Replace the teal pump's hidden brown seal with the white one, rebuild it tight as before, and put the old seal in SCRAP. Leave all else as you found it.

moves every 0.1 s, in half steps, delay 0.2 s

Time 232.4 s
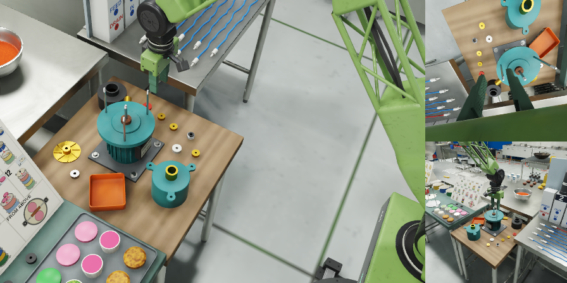C551 R484732475501600500455500411040e558592431

R431544473
R452572482
R475584490
R492578497
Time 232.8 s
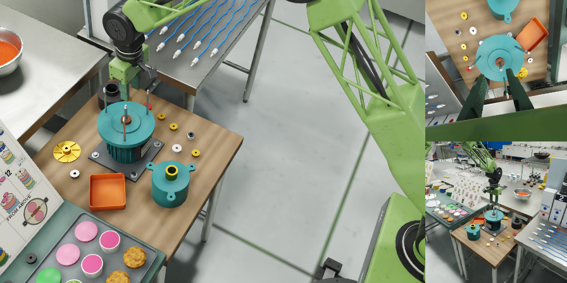C551 R469741468501600500455500411040e546601429

R499562499
R500546500
R500528500
R501516501
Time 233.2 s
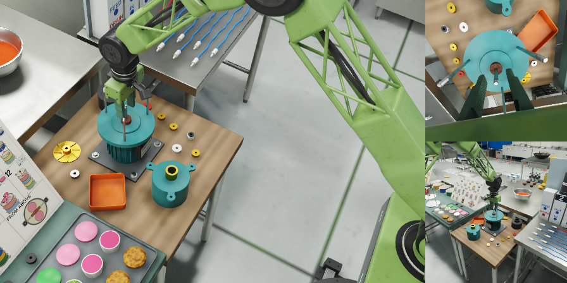C551 R468755468500600500455500411040e540609432

R501510501
hold
hold
hold
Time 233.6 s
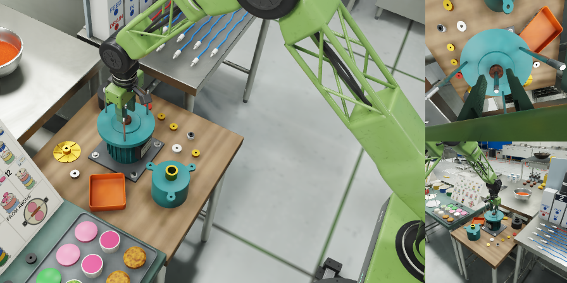C551 R468758468500600500455500411040e539610433

hold
R499516499
R499530499
R500530500
R500518500
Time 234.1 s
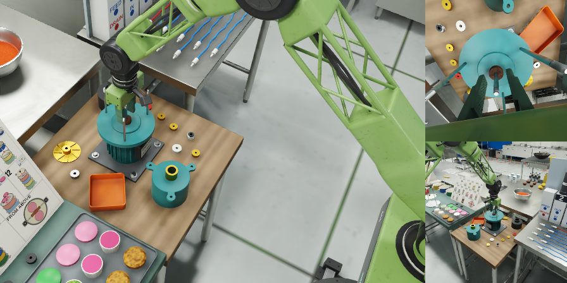C551 R468761468500600500455500411040e538612433

R500508500
hold
hold
R500500500500500500460
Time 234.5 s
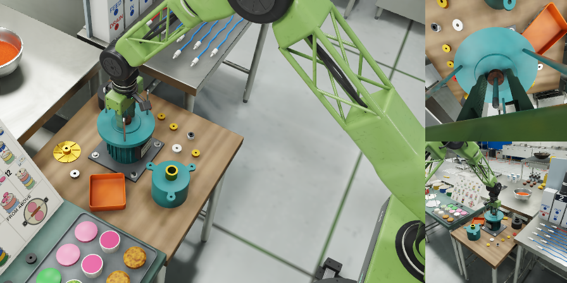C551 R468763468500600500455500411040e537614434

hold
hold
hold
hold
hold
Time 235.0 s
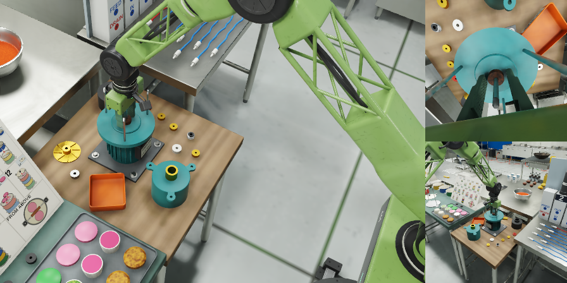C551 R468763468500600500455500411040e537614434

hold
hold
hold
hold
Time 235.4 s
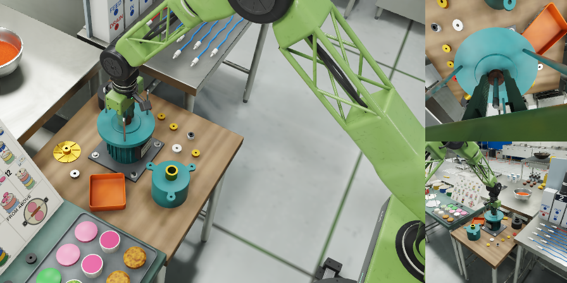C551 R468763468500600500455500411029e537614434

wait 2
R500482500
R500462500
R500446500
R500440500
